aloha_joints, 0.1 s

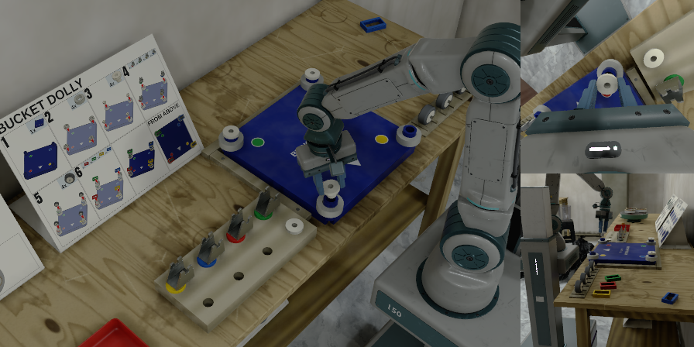R joints 67 2 -8 131 -8 55 -131, 111 -301 112, -15 9 -98, 86 -48 -18, 35. Torso joints 453. Base. Camera 955 283 1200, -51 -47 -72, -69 73 1
[1.174, 0.031, -0.140, 2.286, -0.147, 0.955, -2.286, 0.32, 0.453, 0.000, 0.000, 0.000]

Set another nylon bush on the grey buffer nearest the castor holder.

[1.174, 0.036, -0.140, 2.288, -0.147, 0.948, -2.285, 0.21, 0.453, 0.000, 0.000, 0.000]
